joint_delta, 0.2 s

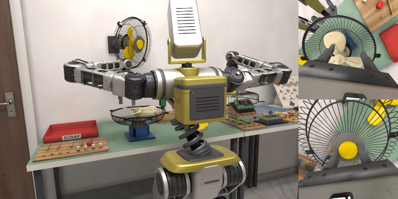R joints 145 89 -123 110 -81 110 -117, 327 -434 238, 0 0 -100, 65 76 0, 54. L joints 110 55 -95 120 106 -95 15, 365 206 214, 0 1 -100, 76 65 0, 81. Torso joints 379. Base. Camera -765 384 407, 95 -26 -16, -27 -96 -4

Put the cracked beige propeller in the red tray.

R500499501500501501500490 L500500500500500500500500 B500500486
